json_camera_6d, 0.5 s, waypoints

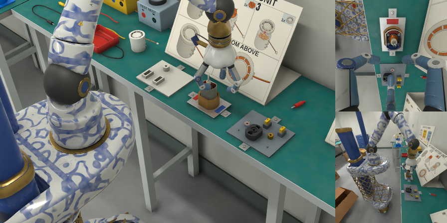R 148 -73 1439, 7 73 68, 96 -22 14, 53, tips 0 -35 136, 30 17 136, -30 17 136. Base. Camera 1031, -7 -74 -67
{"arm": {"position": [0.148, -0.073, 1.439], "rotation": [-0.252, -0.645, 0.721, 0.965, -0.225, 0.136], "gripper": 0.053, "thumb": [0.000, -0.035, 0.136], "index": [0.030, 0.017, 0.136], "middle": [-0.030, 0.017, 0.136]}, "base": [0.000, 0.000, 0.000]}

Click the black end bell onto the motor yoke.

{"arm": {"position": [0.233, 0.040, 1.400], "rotation": [-0.225, -0.644, 0.731, 0.971, -0.210, 0.114], "gripper": 0.054, "thumb": [0.000, -0.034, 0.136], "index": [0.030, 0.017, 0.136], "middle": [-0.030, 0.017, 0.136]}, "base": [0.000, 0.000, 0.000]}
